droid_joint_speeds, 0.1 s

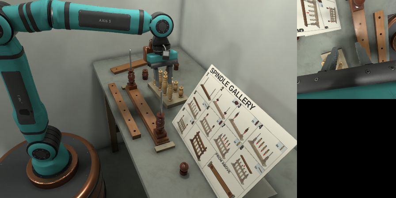R joints 5 -4 102 -12 79 -103, 621 -96 188, 4 -21 -98, -98 -17 0, 43. Camera 413 -864 718, 15 78 -61, 98 -19 0

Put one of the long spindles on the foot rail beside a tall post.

[-0.14, 0.17, -0.17, 0.40, 0.02, 0.62, 0.64]
